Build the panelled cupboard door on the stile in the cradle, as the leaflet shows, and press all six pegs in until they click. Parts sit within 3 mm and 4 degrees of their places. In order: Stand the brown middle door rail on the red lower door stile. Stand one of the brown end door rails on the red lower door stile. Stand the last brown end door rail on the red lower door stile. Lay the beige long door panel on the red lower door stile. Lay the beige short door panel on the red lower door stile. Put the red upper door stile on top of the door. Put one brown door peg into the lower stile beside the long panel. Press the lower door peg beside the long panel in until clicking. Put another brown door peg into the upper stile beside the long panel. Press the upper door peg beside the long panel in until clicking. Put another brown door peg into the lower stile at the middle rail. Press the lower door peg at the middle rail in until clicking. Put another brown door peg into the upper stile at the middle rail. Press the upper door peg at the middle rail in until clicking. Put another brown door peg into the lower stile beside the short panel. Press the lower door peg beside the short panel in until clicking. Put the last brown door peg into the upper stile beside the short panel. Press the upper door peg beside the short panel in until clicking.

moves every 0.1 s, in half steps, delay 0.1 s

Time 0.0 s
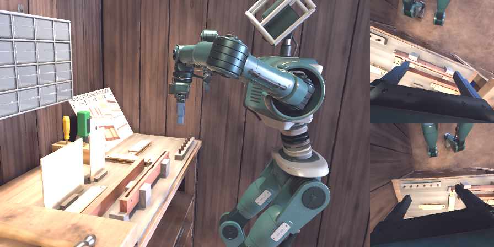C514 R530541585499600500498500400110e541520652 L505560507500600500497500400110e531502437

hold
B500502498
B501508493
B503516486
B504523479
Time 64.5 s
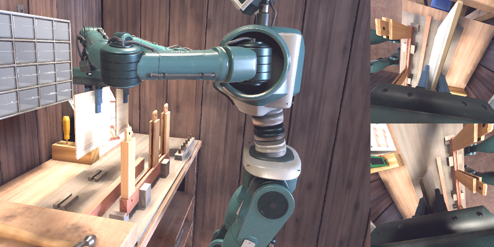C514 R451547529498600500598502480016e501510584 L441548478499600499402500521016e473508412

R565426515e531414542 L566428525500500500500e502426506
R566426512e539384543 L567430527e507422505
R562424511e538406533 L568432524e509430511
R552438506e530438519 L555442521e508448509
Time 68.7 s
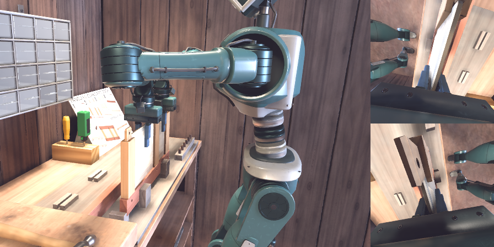C514 R484576532499600500598501480016e512511601 L476578484500600499402500521016e474509411

hold
hold
R498504501500500500529 L500504500500500500529
hold
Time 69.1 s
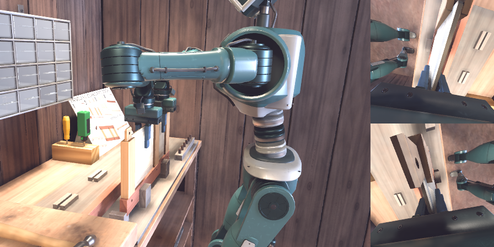C514 R484577532499600500598501480016e512511601 L476578484500600499402500521017e474509411

hold
L500500500
hold
hold
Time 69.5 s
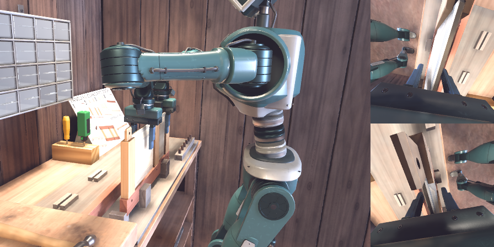C514 R484577532499600500598501480045e512511601 L476579484500600499402500521045e474510411

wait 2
R500472500 L500460500
R500442500 L500422500
R502430499 L500406500
R502432499 L497410497502498499511
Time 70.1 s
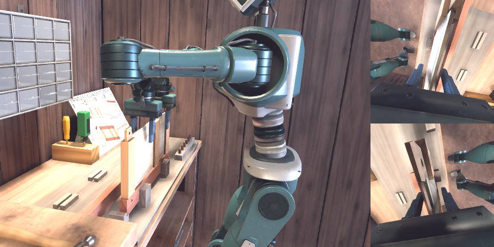C514 R484571532499600500598501480045e512508602 L475571484500600499402500521045e474506410

R500434500500496500500 L480422486510490499500
R503440497500492500500 L458440473518482500500
R514458488500482500500 L440478457524478501500
R524478479501474502500 L429516445525478502500
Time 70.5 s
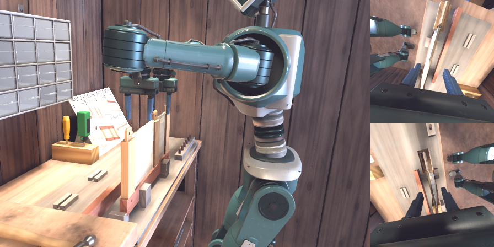C514 R484557532499600500598501482045e513502602 L471554481499600506401498514056e477500403

R534492471503472500500 L427542436523478502500e550530423
R535498465502472499500 L430548436523476502500e553528429
R533502459499472498500 L436554437525474502500e555528438
R531502456500472500500 L440556436525472502500
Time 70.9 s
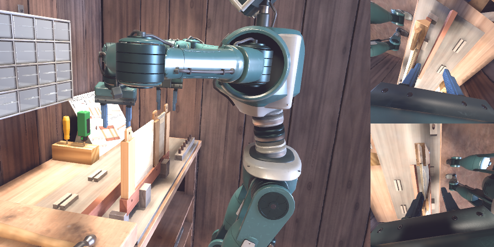C514 R491554526498600501600502502045e510500599 L456561469496597524400497496056e488506387

R524500451500472500500 L441560437525472502500
R518500448500472500500e470494455 L444562443527474501500
R512502453499476498500e474496457 L451554452523478502500
R507502462499482498500e480496464 L460542463517484501500
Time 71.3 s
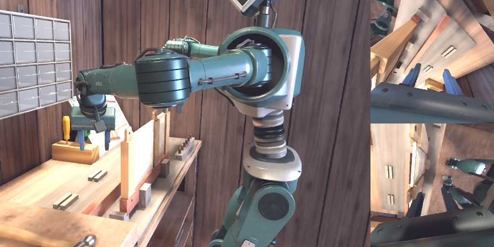C514 R496554516498600501597501523045e504500591 L444574455489591541403499476056e498512377

R503502479e489500478 L479522481508490501500
R500500494500498500500 L492506494503496500500
L500500500
hold
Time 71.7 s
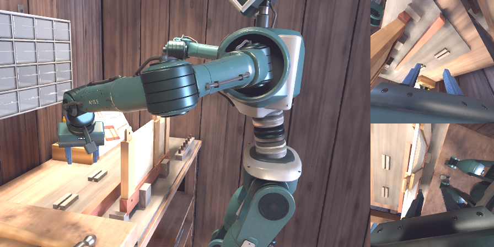C514 R497555510499600500595501531045e502499586 L438579450485587547405501468056e501514375

hold
hold
B500501497
B499502487
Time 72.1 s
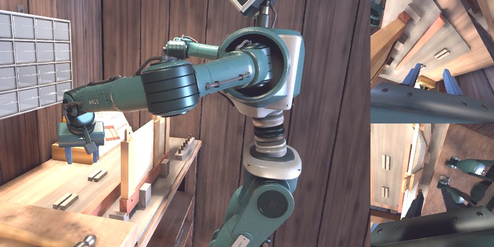C514 R497555511499600500595501531045e502499586 L439579450485587547405501468056e501514375

B499504472
R500500500 B498507458
B498509447
B498510437
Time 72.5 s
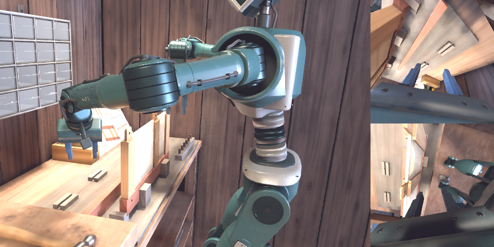C514 R500555515499600500598501522045e509499589 L435579461489587548403501477056e492514379

B498511430
B498512426
B498512426
B498511429
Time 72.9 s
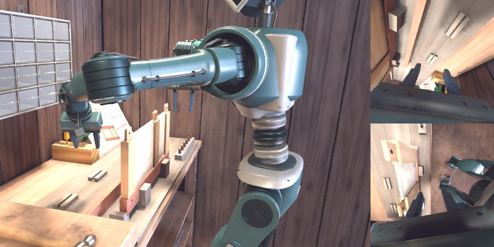C514 R506555525499600501600501501045e530499595 L432579485500587549400501498056e471514392

B498510434
B498509442
B498507453
B498505466
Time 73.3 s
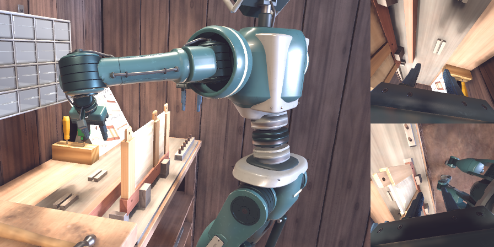C514 R514555532499600501598501482045e551499596 L433579507509587548401501517056e453514410

B499503481
hold
hold
hold
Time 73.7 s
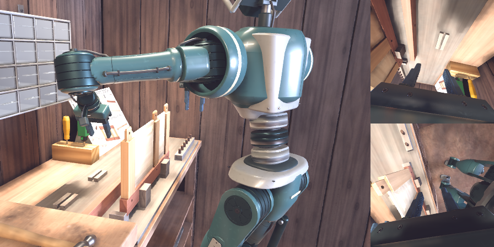C514 R516555533499600501597501477045e558499595 L434579512511587548402501522056e448514416

hold
L536520487
L570540474500498500500
L585548470
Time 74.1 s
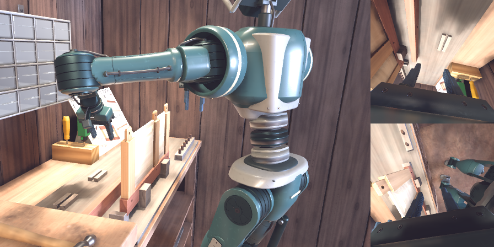C514 R516555533499600501597501477045e558499595 L439582511511587548402501522056e449514415

L583548471
L571560476500498500500
L555570482
L533566490502498499500
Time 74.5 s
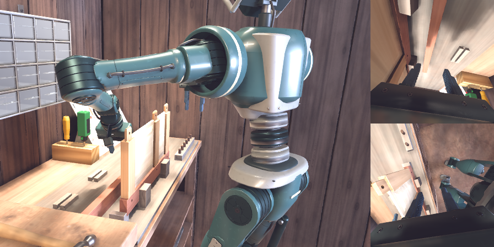C514 R516555533499600501597501477045e558499595 L456594505510587548402500520056e452517409

L510552497
L500532500
L500514500
L500504500
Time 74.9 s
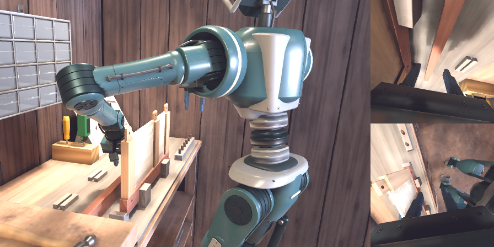C514 R516555533499600501597501477045e558499595 L458603504510587549402501519056e452521411

hold
hold
L497514484485500505500
L494528471471500506500
L493534467467500507500e488504532
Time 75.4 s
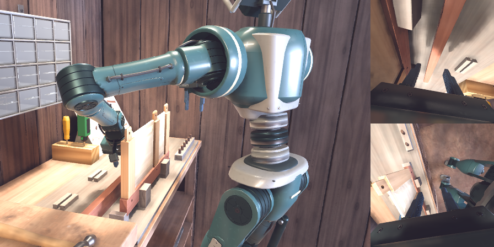C514 R516555533499600501597501477045e558499595 L458605503509589545402500519056e451521412

L493536467465500509500
L491534468465500509500
L493534467464500507500
L493534467464500507500
